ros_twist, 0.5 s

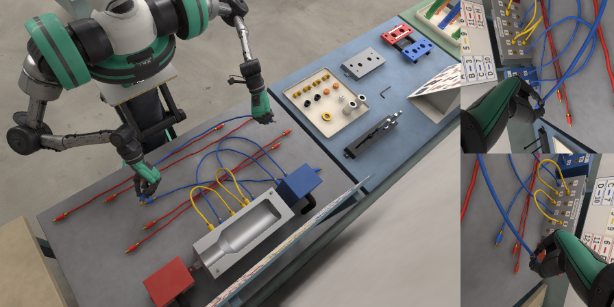R 390 -207 146, 34 -59 -74, 65 71 -27, 4, tips 16 33 124, 17 60 125, 7 45 63, -10 42 56, -22 41 51. L 395 345 152, 38 54 -75, -65 73 20, 4, tips 15 -34 124, 17 -60 126, 7 -45 63, -10 -43 56, -22 -42 51. Base. Camera 752 -238 1068, -31 35 -89, 60 79 10

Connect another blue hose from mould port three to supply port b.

right_twist: {linear: {x: 0.121, y: 0.146, z: 0.043}, angular: {x: 0.25, y: -0.22, z: 0.54}}
right_gripper: {position: 0.000}
right_thumb: {thumb_x: 0.000, thumb_y: 0.000, thumb_z: 0.000}
right_index: {index_x: 0.000, index_y: 0.000, index_z: 0.000}
right_middle: {middle_x: 0.000, middle_y: 0.000, middle_z: 0.000}
right_ring: {ring_x: 0.000, ring_y: 0.000, ring_z: 0.000}
right_little: {little_x: 0.000, little_y: 0.000, little_z: 0.000}
left_twist: {linear: {x: 0.117, y: -0.044, z: 0.045}, angular: {x: -0.26, y: -0.25, z: -0.53}}
left_gripper: {position: 0.000}
left_thumb: {thumb_x: 0.000, thumb_y: 0.000, thumb_z: 0.000}
left_index: {index_x: 0.000, index_y: 0.000, index_z: 0.000}
left_middle: {middle_x: 0.000, middle_y: 0.000, middle_z: 0.000}
left_ring: {ring_x: 0.000, ring_y: 0.000, ring_z: 0.000}
left_little: {little_x: 0.000, little_y: 0.000, little_z: 0.000}
cmd_vel: {linear: {x: 0.000, y: 0.000}, angular: {z: 0.000}}
